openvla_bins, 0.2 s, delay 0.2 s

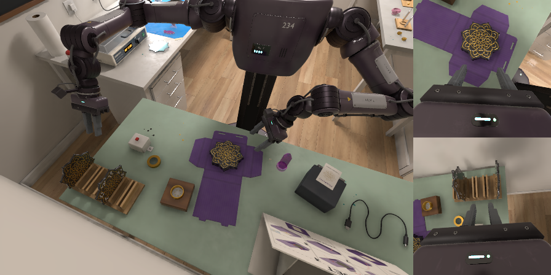R -385 -22 694, -10 91 41, -92 -23 30, 28. L 192 10 798, -54 52 66, -10 -82 57, 70. Base. Camera 757, -1 -57 -82

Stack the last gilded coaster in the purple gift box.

113 139 132 126 122 133 64 128 128 128 128 128 128 162 128 128 128
